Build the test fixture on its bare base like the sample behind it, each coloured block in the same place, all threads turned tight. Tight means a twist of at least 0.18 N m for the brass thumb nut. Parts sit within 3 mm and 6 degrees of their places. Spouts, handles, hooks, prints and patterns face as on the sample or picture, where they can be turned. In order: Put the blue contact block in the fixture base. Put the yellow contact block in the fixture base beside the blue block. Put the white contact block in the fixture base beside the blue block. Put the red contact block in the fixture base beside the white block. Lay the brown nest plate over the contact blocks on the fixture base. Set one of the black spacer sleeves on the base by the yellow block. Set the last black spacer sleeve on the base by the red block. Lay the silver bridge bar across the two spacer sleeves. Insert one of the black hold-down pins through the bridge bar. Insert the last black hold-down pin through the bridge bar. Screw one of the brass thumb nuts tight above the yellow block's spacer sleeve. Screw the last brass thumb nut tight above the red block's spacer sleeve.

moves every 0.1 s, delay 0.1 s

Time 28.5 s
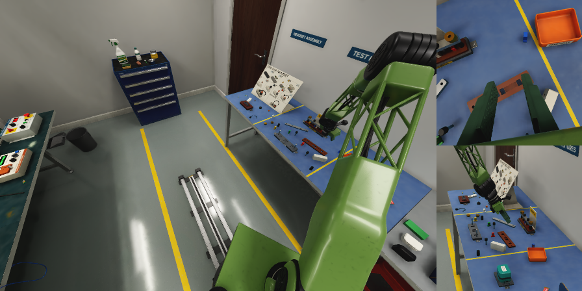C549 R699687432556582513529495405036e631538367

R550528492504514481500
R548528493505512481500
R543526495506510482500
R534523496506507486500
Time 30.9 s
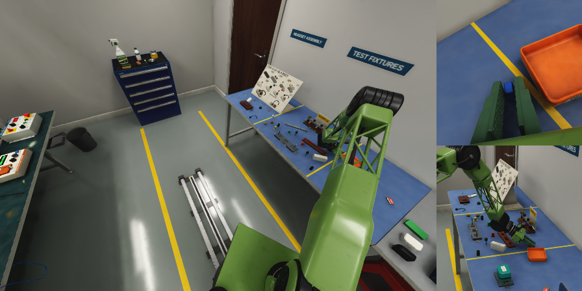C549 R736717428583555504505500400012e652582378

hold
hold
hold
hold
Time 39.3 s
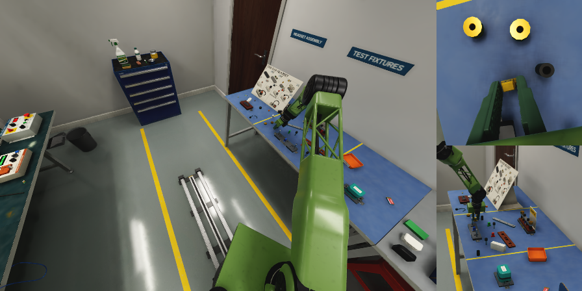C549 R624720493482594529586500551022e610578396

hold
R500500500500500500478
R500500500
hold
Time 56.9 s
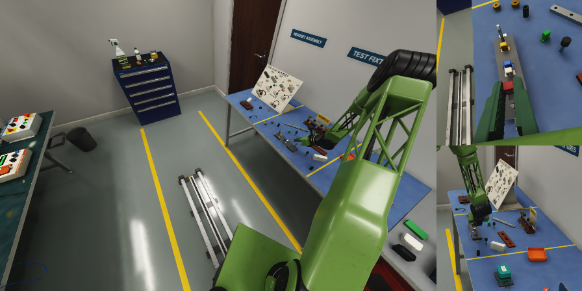C549 R642702443466568564588500547014e643550369

R499523500
R500512500
hold
hold
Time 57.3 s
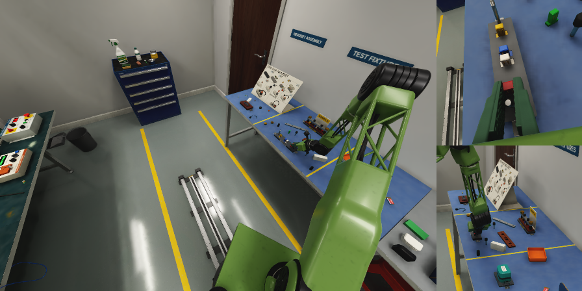C549 R642713442465568564588500547014e645559372

hold
R500502500
R500503499
R500505499
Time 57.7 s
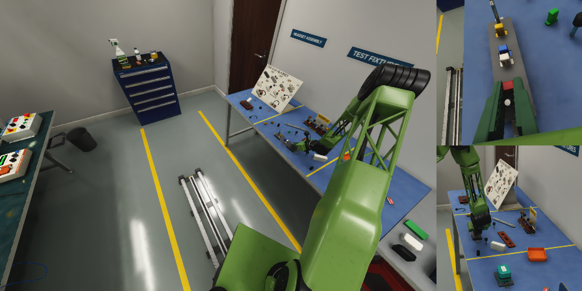C549 R642713442465568564588500547014e645560373

R500506499
R500506500
R500505500
hold
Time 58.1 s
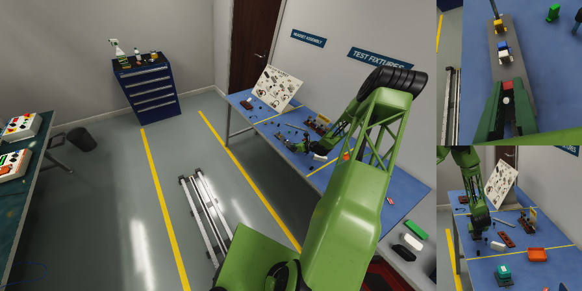C549 R642715442465568565588500547014e646561373

hold
R500500500500500500510
R500500500500500500506
hold
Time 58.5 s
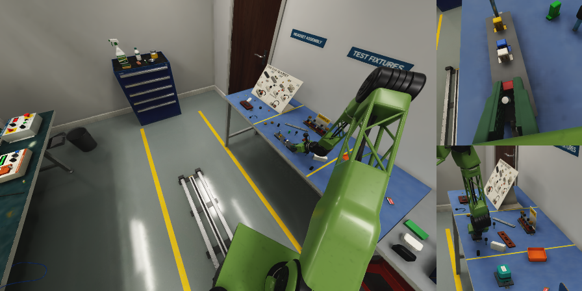C549 R642716442465568565588500547014e646562373

hold
hold
hold
R500490500
R501478500
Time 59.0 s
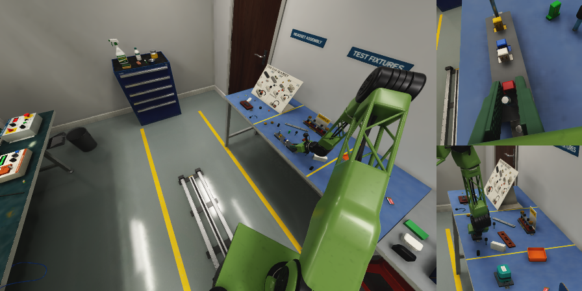C549 R642716442465568564588500547020e646562373

R505465498500499500500
R512460497500498500538
R526463494500498500500
R539473491500498500500
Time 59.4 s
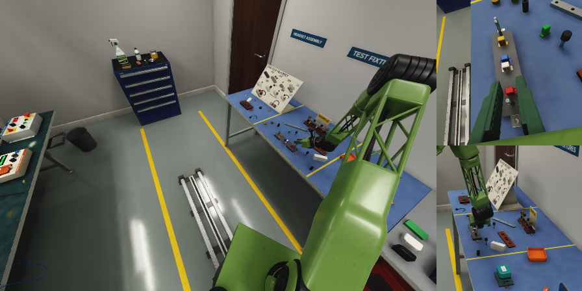C549 R646701441465568564587499549025e645551368

R547487490500497501500
R549497490500497500500
R549506489500497500500
R549512489500498500500
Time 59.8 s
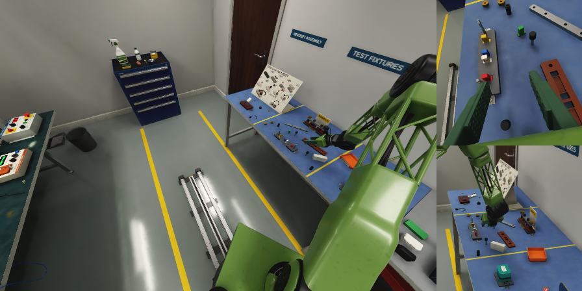C549 R665696437462568562585500552058e655549359

R549517490500498500500
R546519492500498500500
R542521493500498500500
R535522495500498500500
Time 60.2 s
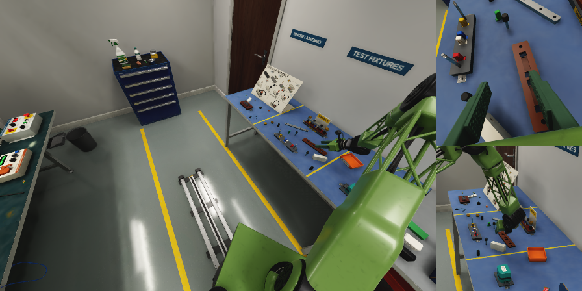C549 R686703433459568561583500555058e669559353

R524521499
R514517502
R506509502
R502503500
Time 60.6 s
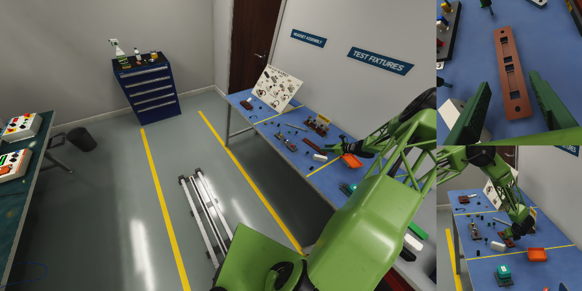C549 R695711433458568560583500556058e677570352

hold
hold
hold
hold
R497507504500500500495
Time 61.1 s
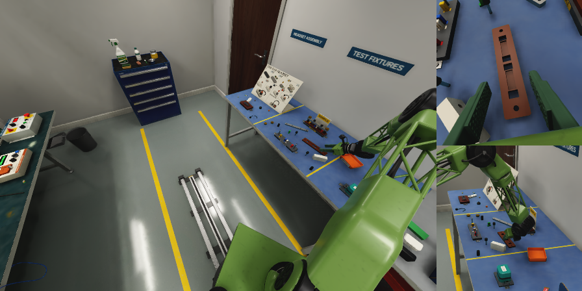C549 R695711433459568560583500556058e677570352

R494514508500500500491
R493516510
R495512508
R497508505
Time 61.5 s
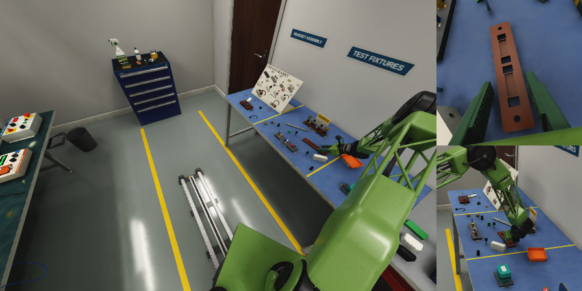C549 R693717436459568560583500556049e677574355

R498506503
R498503501
hold
R500500500
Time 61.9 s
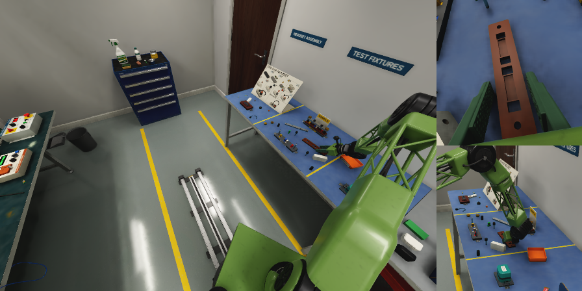C549 R692719437459568560583500556049e676577356

R500500500500500500460
R500500500500500500460
R500500500500500500460
R500500500500500500490
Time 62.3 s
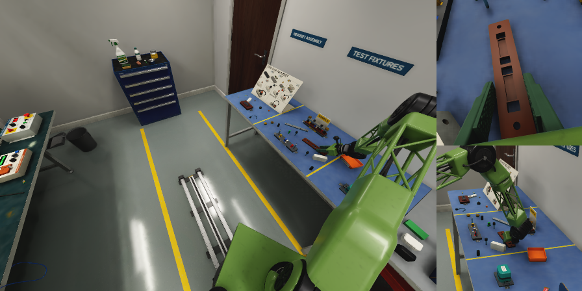C549 R692719437459568560583500556042e676577356

R500500500500500500490
R500500500500500500490
hold
hold
R498490501
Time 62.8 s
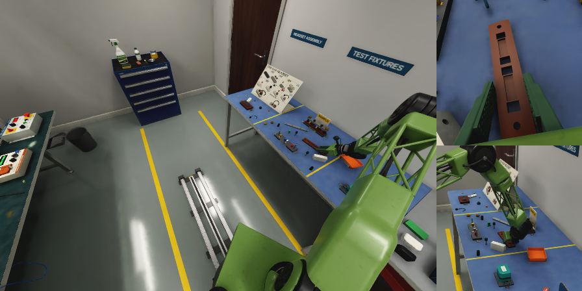C549 R692719437459568560583500556041e676577356

R493480502
R479474504500501500500
R466475507500502500500
R457478509500502500500
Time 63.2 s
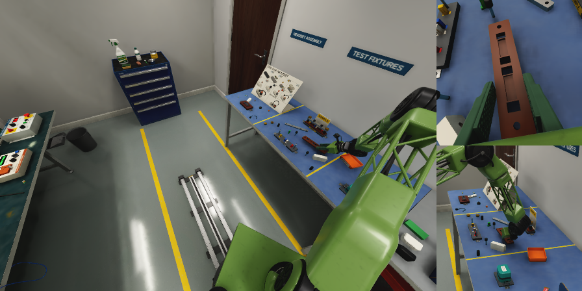C548 R688712438459568561583500556041e672570356

R454480510500502500500
R453484510500503500500
R452484510500503500500
R452486510500502500500
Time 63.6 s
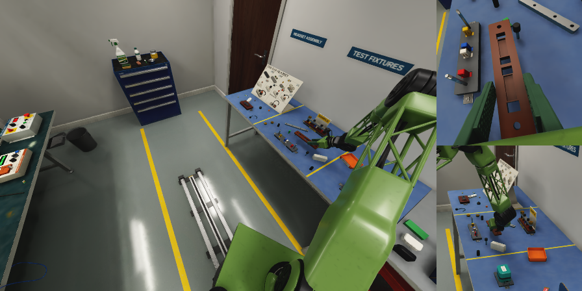C549 R669703442462568562585500552041e659558361

R452489510500502500500
R454493509500502501500
R459496508500502501500
R471502506500502500500
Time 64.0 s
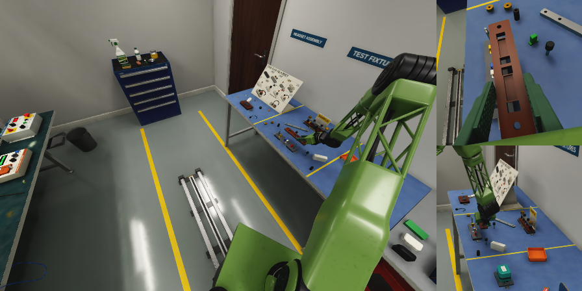C549 R648698446464568564587500549041e645550367

R481506504
R490504502
R497502501
hold
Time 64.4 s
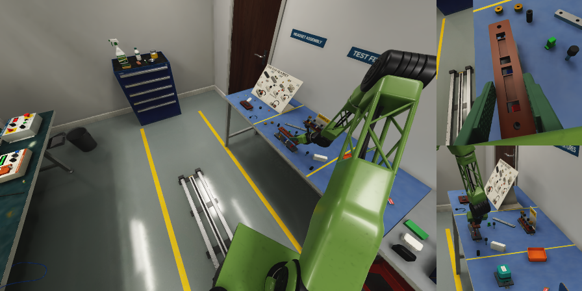C549 R639700447465568564588500548041e639549370

hold
hold
hold
R500501500
R500503500
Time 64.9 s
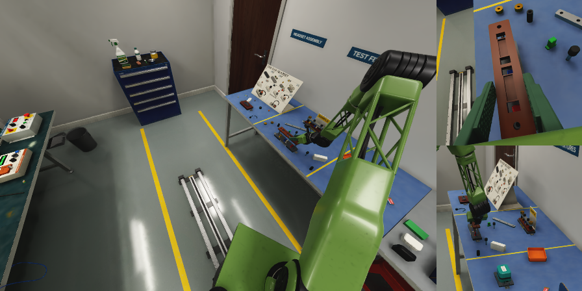C549 R639700448465568564588500548041e639549370

R500505500
R500506500
R500506500
R500506500
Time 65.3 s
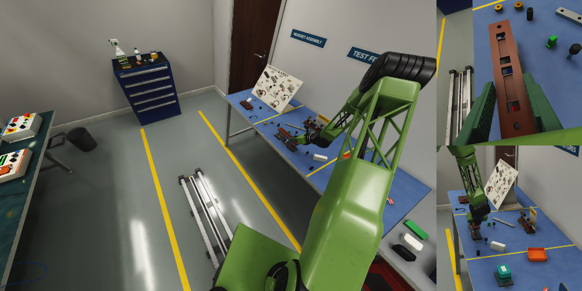C549 R639702448465568564588500548041e639551371

R500506500
R500505500
R500505500
R500505500
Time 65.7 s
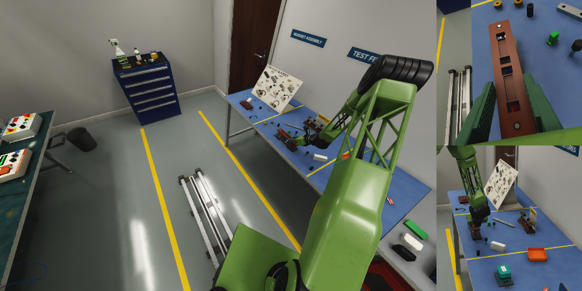C549 R639704448465568564588500548041e640553372

R500506500
R500506500
R500506500
R500506500
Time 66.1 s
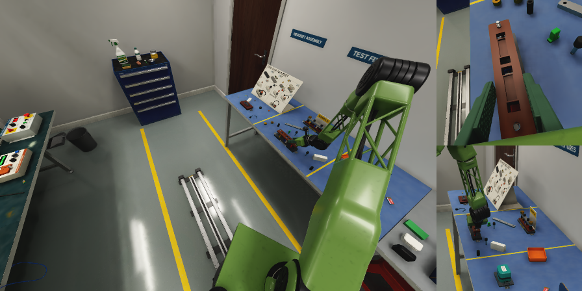C549 R639707448465568564588500548041e640555373

R500506500
R500506500
R500505500
R500505500
